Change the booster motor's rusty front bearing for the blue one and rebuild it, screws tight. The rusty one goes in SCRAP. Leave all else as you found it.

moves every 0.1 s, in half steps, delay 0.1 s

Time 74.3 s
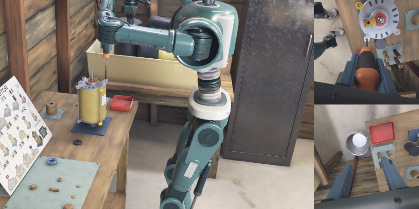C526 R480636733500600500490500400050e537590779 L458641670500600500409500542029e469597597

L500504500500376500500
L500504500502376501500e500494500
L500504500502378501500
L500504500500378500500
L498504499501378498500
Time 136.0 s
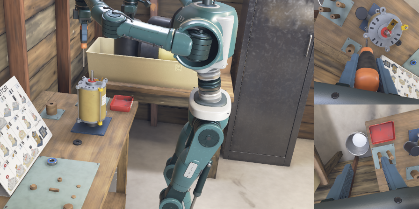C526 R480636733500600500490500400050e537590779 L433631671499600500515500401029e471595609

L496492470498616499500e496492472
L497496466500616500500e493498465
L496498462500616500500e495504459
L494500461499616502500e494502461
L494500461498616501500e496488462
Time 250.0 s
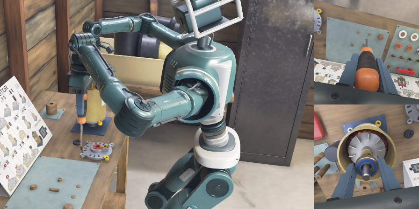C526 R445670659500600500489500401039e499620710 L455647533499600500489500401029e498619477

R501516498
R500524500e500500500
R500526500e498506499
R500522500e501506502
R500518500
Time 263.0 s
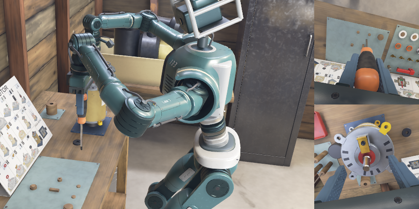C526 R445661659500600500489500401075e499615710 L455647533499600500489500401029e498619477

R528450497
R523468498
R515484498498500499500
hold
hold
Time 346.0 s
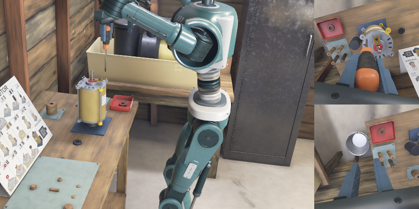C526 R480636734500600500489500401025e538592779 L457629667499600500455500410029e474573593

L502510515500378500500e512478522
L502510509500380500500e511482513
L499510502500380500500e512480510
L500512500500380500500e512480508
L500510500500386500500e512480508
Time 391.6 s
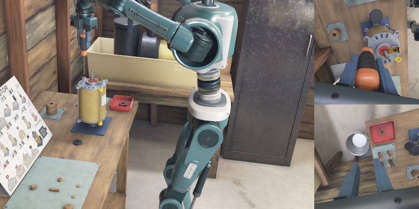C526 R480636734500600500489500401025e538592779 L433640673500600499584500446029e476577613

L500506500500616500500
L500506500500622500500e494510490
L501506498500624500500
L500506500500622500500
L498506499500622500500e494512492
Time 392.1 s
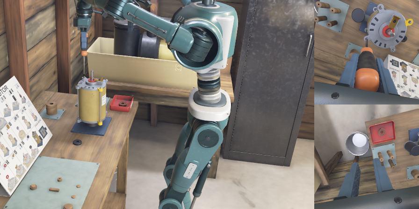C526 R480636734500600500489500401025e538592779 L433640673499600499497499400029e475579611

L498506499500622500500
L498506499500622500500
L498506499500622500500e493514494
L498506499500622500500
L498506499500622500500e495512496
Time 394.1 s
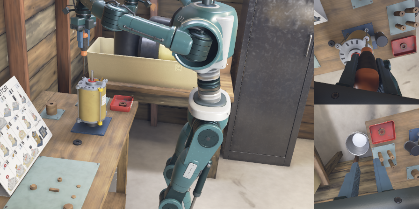C526 R480636734500600500489500401025e538592779 L433641673501600499555500584029e471589609

L500494500
L500486500502494501500
L500484500502452501500e502482499
L500492500500408500500e504486501
L500498500500386500500e502490501
L500502500501382498500
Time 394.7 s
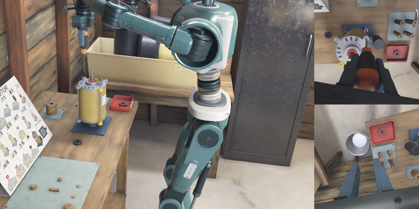C526 R480636734500600500489500401025e538592779 L432638673500600500524500597029e472587609

L499500498500380500500e502490499
L501500498500380500500
L502498499500380500500
L502500499501380498500e502488499
L500500500501380498500
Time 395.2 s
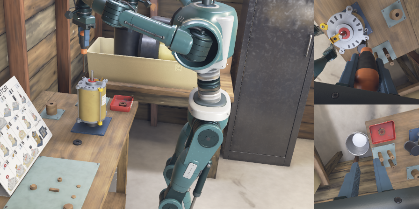C526 R480636734500600500489500401025e538592779 L433639673500600501426500567029e472585608

L500500500500382500500
L502500501500380500500e503490503
L500498500500380500500
L502498501500380500500e505488505
L500500500500380500500
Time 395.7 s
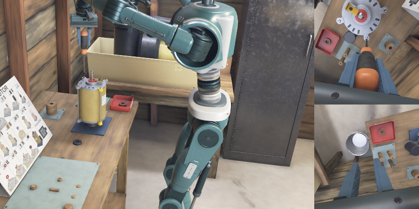C526 R480636734500600500489500401025e538592779 L433639673500600500406500466029e473582609

L500500500500382500500e507486506
L500502500500380500500
L501500502500380500500e507488506
L501502502502380501500
L500502500500380500500e507488506
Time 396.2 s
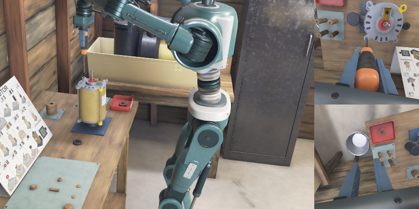C526 R480636734500600500489500401025e538592779 L433639673499600499487499401029e474580610

L500504500500380500500
L498502501500380500500e509486511
L498502499500390500500
L500506500500430500500
L500512500500480500500
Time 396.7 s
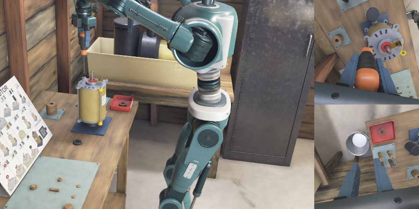C526 R480636734500600500489500401025e538592779 L433639673500600499580499440029e476577613

L500512500500544500500
L501506498500592500500e494510492
L501506498500616500500
L500506500500622500500e492512492
L500506500500622500500
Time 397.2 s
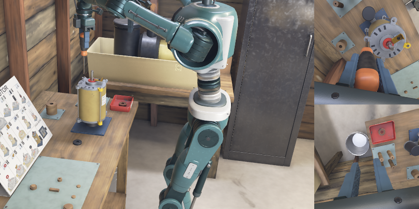C526 R480636734500600500489500401025e538592779 L433640673499600499549500413029e475578611

L500506500500622500500e494512492
L498506499500622500500
L498506499500622500500
L498506499500622500500e493512494
L498506499500622500500
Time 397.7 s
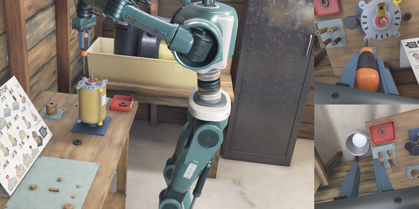C526 R480636734500600500489500401025e538592779 L433641673499600500446499416029e473582610

L498506499500622500500
L498506499500622500500e495512495
L498506499500622500500
L498506499500624500500
L498506499500622500500e497512497
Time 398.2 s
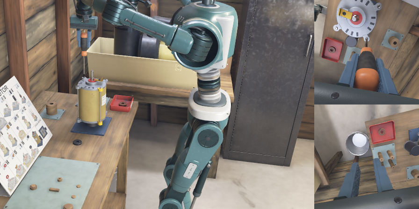C526 R480636733500600500489500401025e538592779 L433641673500600500400500509029e472584609

L498506501500622500500
L499506502500622500500
L498506501500622500500e498510499
L498506499502620501500
L499506502502622501500
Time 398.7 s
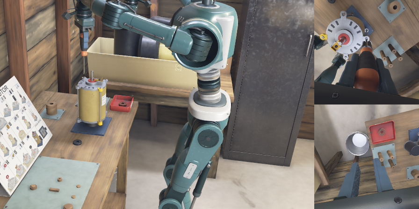C526 R480636734500600500489500401025e538592779 L433641673500600500462500592029e472587609

L499504502500622500500e499508502
L499504502500614500500
L499504502500574500500
hold
hold
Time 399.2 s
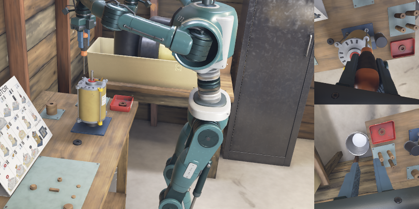C526 R480636734500600500489500401025e538592779 L433641673501600499553500585029e471589609

L498504499502502501500
hold
hold
L499494502500502500500
L499484502500494500500
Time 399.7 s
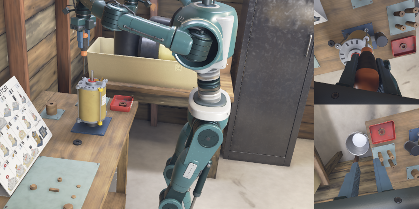C526 R480636733500600500489500401025e538592779 L433641673501600500555500584029e471589609

L500474500500452500500
L501472498500406500500e506478500
L501474498500384500500e508472500
L501474498500378500500
L500474494500378500500
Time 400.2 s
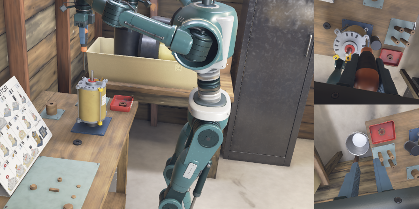C526 R480636734500600500489500401025e538592779 L433635673501600500503500600029e473585609

L499476487500378500500e503480488
L499480481500378500500e503478482
L499484475500378500500e503478476
L498490470501378498500e502480469
L495496465501380498500e501482467
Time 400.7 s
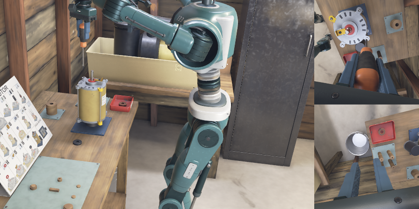C526 R480636734500600500489500401025e538592779 L432630669500600500411500546029e473580606

L494500461500378500500e500484463
L497500460500378500500e500484463
L497498460500378500500e504480464
L497500460500378500500e505480466
L496500462500378500500e506480471
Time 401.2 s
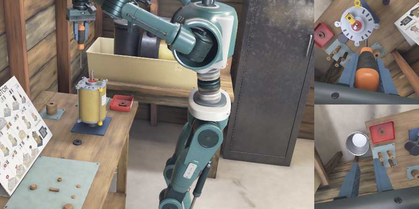C526 R480636734500600500489500401025e538592779 L431629659499600500419500442029e474575597

L498500464501378498500e508480473
L497502468500378500500e508480479
L496506472500378500500e509482484
L497508481500378500500e508484492
L497510487500378500500e509486498
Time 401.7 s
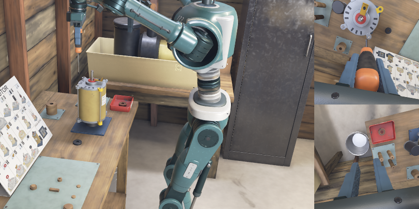C526 R480636734500600500489500401025e538592779 L431630650500600499516499401029e476570590

L500510494500378500500e509486505
L499512498500378500500e510484509
L498510499500378500500e503494505
L500510500500386500500e499500502
L501508498500428500500e500502500
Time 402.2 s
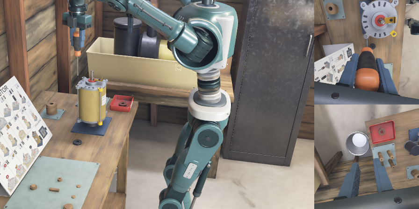C526 R480636734500600500489500401025e538592779 L430633648500600499595500470029e478566591

L500502500500472500500
hold
hold
L498514499
L498528501
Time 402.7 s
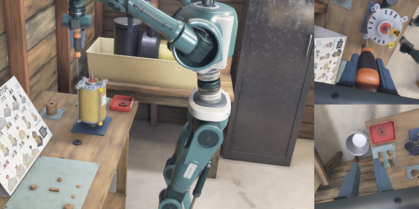C526 R480636734500600500489500401025e538592779 L430633648501600499600499502029e478567591

L498530501
L498520499
L500516500
L500514500500506500500
L500510500500548500500
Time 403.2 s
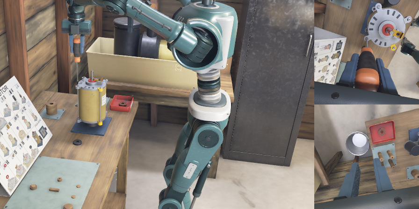C526 R480636734500600500489500401025e538592779 L430640648501600499600499502029e476569591

L500508500500594500500e493514490
L500508500500618500500e491516489
L500506500500622500500e491518487
L500506500500622500500
L499506498500622500500e493520488
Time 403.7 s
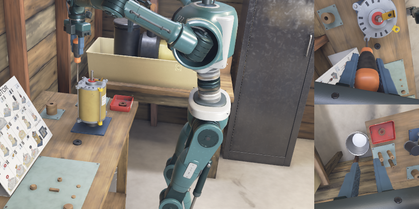C526 R480636734500600500489500401025e538592779 L430640648500600499573499432029e474573589

L499506498500622500500
L498506499500622500500e495518488
L498506499499622502500
L498506499500622500500e494516490
L498506499500622500500
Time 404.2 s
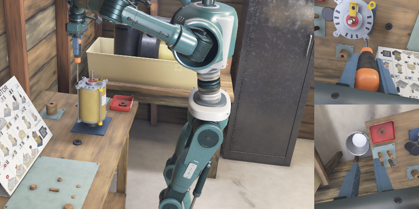C526 R480636734499600500489500401025e538592779 L430640648500600499472499404029e473577587

L498506499500622500500
L498506499501622502500e496514491
L496506499502622501500
L496504499500622500500
L496504501499622502500e495518496
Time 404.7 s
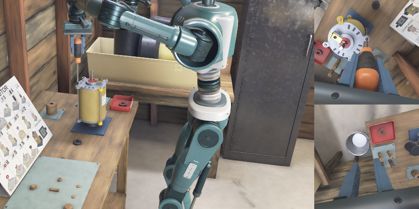C526 R480636733500600500489500401025e538592779 L430640648500600500402500481029e471581585

L498504499501622502500
L498504499501622502500e497510495
L498504501501624502500
L498504501499622502500e498508499
L498504501499622502500
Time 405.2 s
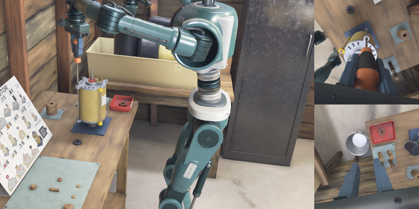C526 R480636733500600500489500401025e538592779 L430640648500600501439500579029e470585584

L498504501500622500500
L498504501500622500500e498512501
L498504501500616500500
L498504501501574502500
L498504499501530502500
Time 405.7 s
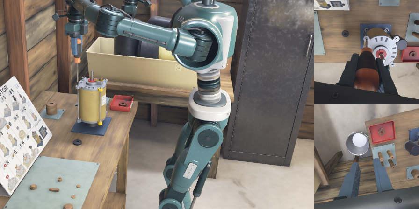C526 R480636734500600500489500401025e538592779 L430640648501600500541500591029e470588585

hold
hold
L498494501
L498484501500492500500
L498484501500452500500e503484503
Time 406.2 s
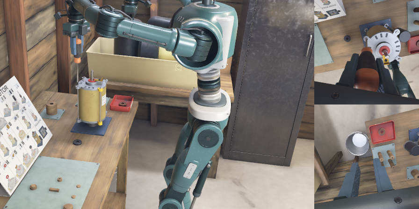C526 R480636734500600500489500401025e538592779 L430640648501600500552500585029e470589585

L500492500500408500500e504482499
L502498499500386500500e502488499
L501500498500380500500
L501500498500380500500e502490499
L501500498500380500500
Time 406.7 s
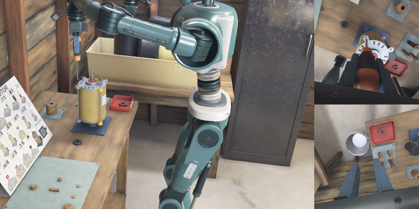C526 R480636734500600500489500401025e538592779 L430638648500600500478500598029e470586585

L502500501500382500500e504486499
L502500501500382500500
L502498501500380500500e506482502
L500500500500380500500
L500500500502380501500e503486503
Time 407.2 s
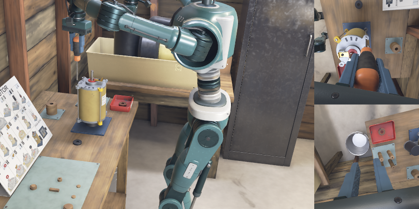C526 R480636734500600500489500401025e538592779 L430638648500600500404500526029e471582585

L500500500502380499500
L502498501501380498500e508482502
L500500500500380500500
L502500501500382500500
L501500502500382500500e506484508
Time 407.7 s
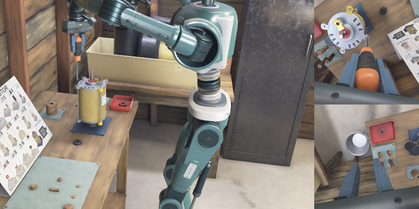C526 R480636734500600500489500401025e538592779 L430638648499600500432499427029e472578586

L499500502500380500500
L500502500500380500500e507480510
L500502500502382501500
L500502500502380501500
L500502500500380500500e507482512
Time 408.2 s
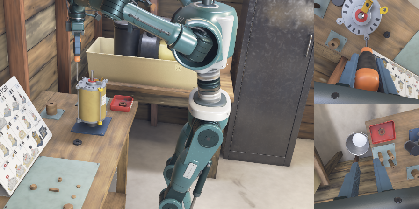C526 R480636734500600500489500401025e538592779 L430639648499600499533500406029e474574588

L498504499500388500500
L499508502500428500500
L500514500500480500500
L501510498500544500500e497508497
L500506500500592500500e496512491
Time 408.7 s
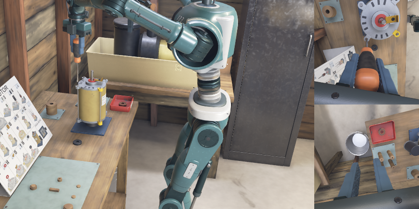C526 R480636734500600500489500401025e538592779 L430640648500600499588499452029e475572590

L500506500500616500500
L498506499500622500500e491522487
L499506498500622500500
L499506498500622500500e493518490
L498506499499622502500
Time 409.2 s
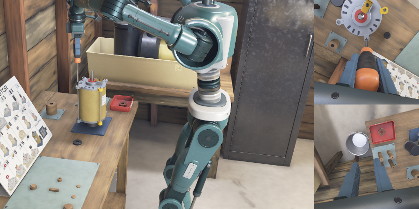C526 R480636734500600500489500401025e538592779 L430640648500600499512499401029e473576588

L498506499499622502500e494518490
L498506499500622500500
L496506499500622500500e496516493
L496506499502622501500
L498506499501622502500e496512493
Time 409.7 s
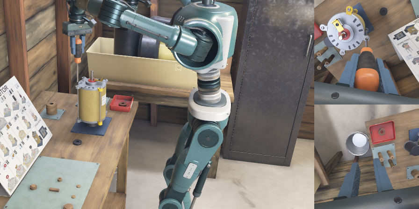C526 R480636734500600500489500401025e538592779 L430640648500600500418500443029e472580586

L498506499501622502500
L496506501499622502500
L496506501500622500500e497516495
L496506501502622501500
L498506499501622502500
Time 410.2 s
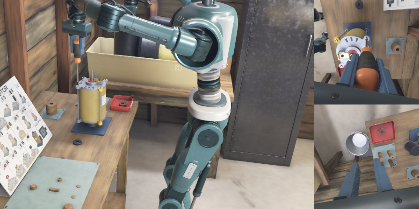C526 R480636734500600500489500401025e538592779 L430640648501600500412500547029e471584585

L498506501501622502500e497512497
L498504501500622500500
L498504501500622500500
L498504501501622502500e499508496
L498504499502614501500
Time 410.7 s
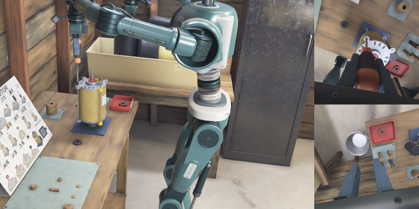C526 R480636734500600500489500401025e538592779 L430640648501600500501500600029e470587585

L498504501502572501500
L498504501499528502500
hold
L498504499502502501500
hold
